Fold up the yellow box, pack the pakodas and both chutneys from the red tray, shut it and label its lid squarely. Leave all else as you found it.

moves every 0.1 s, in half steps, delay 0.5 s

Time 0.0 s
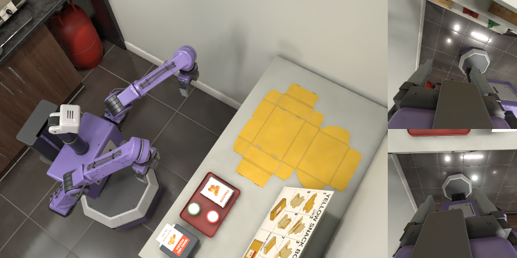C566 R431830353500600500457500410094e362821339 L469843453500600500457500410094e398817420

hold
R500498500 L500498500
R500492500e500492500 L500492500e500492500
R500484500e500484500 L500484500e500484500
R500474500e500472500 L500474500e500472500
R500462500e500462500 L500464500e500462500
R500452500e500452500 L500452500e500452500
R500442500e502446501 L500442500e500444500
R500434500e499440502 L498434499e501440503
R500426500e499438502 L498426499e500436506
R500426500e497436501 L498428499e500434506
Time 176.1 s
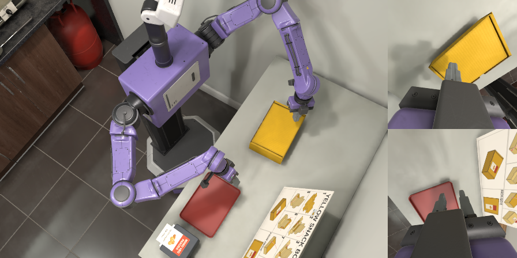C566 R508853340538591486572461442034e404806323 L582851410496598482400495492000e553753483

R360500440493488475500 L518494488511548489500
R358498446493488475500 L515494489512548487500
R357500448493490475500 L512496492511544489500
R358502446491490475500 L507498494508532492500
R359506442491490475500
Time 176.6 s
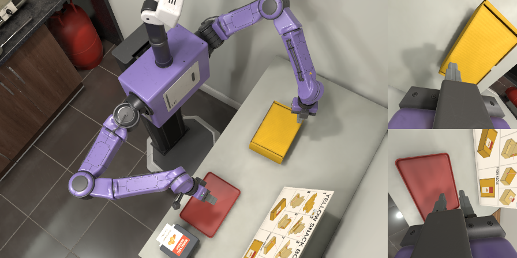C566 R484853324554583484568447449034e368798337 L586850407499600490403502524000e554755479

R367516434492490473500 L503500499503508497500
R377526430492490473500
R400532433494490478500
R427532442494492482500 L501500498500500500500
R458524461
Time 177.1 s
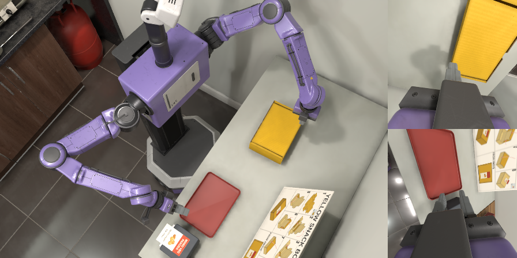C566 R460853315566574486562436456034e351791357 L588849406504600496413505549000e554756476

hold
hold
hold
hold
hold
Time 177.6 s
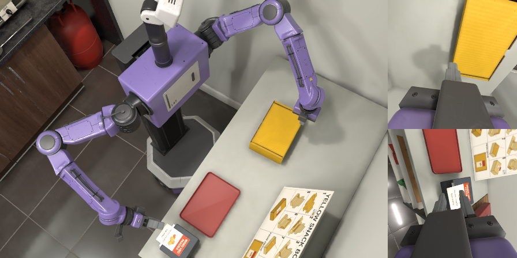C566 R437857302578562487554425462034e344799371 L588849405505600498415505552000e554756475

hold
R508514497
R518526492499500502500
R533528483
R541518474499500502494 L500500500
R536502476
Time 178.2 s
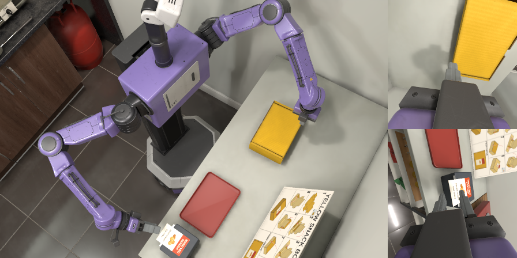C566 R435859300579560487553423463034e344802371 L588849405505600497415505552000e554756475

R527486483
R512480492500500500500
R506480496
hold
hold
